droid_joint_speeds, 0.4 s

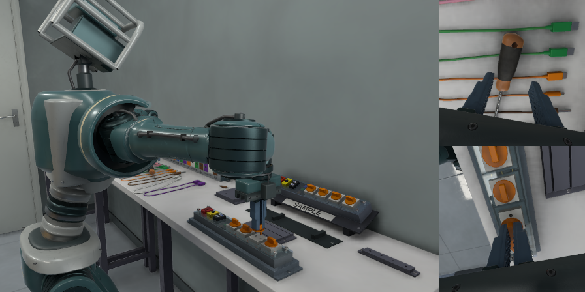R joints 109 80 -117 128 -92 82 -44, 337 -330 938, 0 0 -100, 100 0 0, 7. L joints 97 71 -110 60 -81 79 62, 459 592 920, 1 -1 -100, 96 -28 1, 50. Torso joints 398. Base. Camera -197 -939 1288, 56 81 -18, 82 -57 -1

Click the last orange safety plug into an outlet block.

[-0.06, -0.02, -0.12, -0.02, -0.11, -0.16, 0.01, 1.00, 0.00, 0.00, 0.00, 0.00, 0.00, 0.00, 0.00, 0.54, 0.001, 0.000, 0.000, 0.000]
